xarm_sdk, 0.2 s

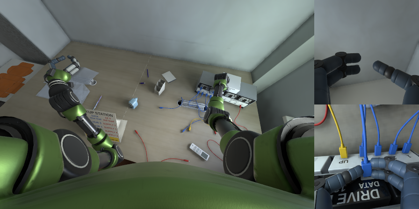R 649 -523 844, 22 5 -97, 32 94 12, 10, tips 0 -13 127, 12 14 131, -12 14 131. L 552 420 1314, 99 -9 13, 8 99 11, 20, tips 0 19 129, 12 -18 130, -12 -18 130. Base. Head 0 62. Camera 112 -15 1654, 46 1 -89, 0 -100 -1
right.set_servo_cartesian([648.6, -523.4, 844.0, 173.1, 10.9, 159.7])
right.set_gripper_position(66)
right.move_thumb(0.0, -13.1, 127.5)
right.move_index(11.5, 13.9, 130.7)
right.move_middle(-11.5, 13.8, 130.9)
left.set_servo_cartesian([551.9, 420.1, 1314.1, 40.5, 79.8, 35.5])
left.set_gripper_position(133)
left.move_thumb(0.0, 19.2, 129.1)
left.move_index(11.5, -17.7, 130.4)
left.move_middle(-11.5, -17.7, 130.1)
base.move(0.0, 0.0, 0.0)
head.move(0.0, 61.9)

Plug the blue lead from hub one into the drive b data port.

right.set_servo_cartesian([656.4, -526.3, 847.1, 172.9, 11.4, 159.6])
right.set_gripper_position(0)
right.move_thumb(0.0, -0.3, 120.0)
right.move_index(11.5, 1.2, 124.4)
right.move_middle(-11.5, 2.8, 124.6)
left.set_servo_cartesian([552.7, 419.9, 1313.8, 40.7, 79.8, 35.7])
left.move_thumb(0.0, 19.1, 129.2)
left.move_index(11.5, -17.8, 130.3)
left.move_middle(-11.5, -17.7, 130.0)
base.move(-0.1, 0.1, 0.0)
head.move(-0.1, 61.9)
